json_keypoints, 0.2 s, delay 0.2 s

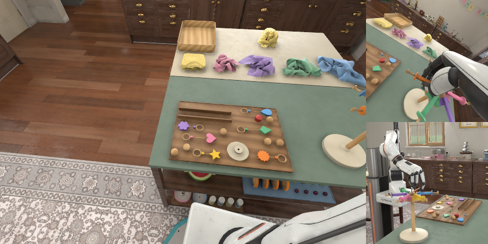R 570 -366 1054, 8 12 -99, 99 14 10, 7, tips 21 54 176, 33 81 178, 9 82 178, -15 61 79, -31 59 72. Base. Camera 14 173 1514, 60 15 -79, 25 -97 0
{"arm": {"points": [560.8, -379.9, 1173.1, 557.3, -367.4, 1053.1, 583.5, -363.7, 1055.6], "thumb": [21.2, 53.5, 175.9], "index": [33.4, 81.0, 177.6], "middle": [8.9, 81.8, 177.6], "ring": [-14.7, 61.2, 78.9], "little": [-31.3, 59.3, 71.7]}, "base": [0.0, 0.0, 0.000]}

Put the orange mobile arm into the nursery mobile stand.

{"arm": {"points": [560.9, -380.4, 1173.1, 554.1, -368.2, 1052.7, 586.8, -363.8, 1055.9], "thumb": [21.4, 50.7, 176.1], "index": [32.8, 83.8, 177.8], "middle": [9.4, 84.4, 177.8], "ring": [-13.3, 61.3, 78.8], "little": [-30.2, 58.7, 72.3]}, "base": [-0.1, 0.1, 0.000]}
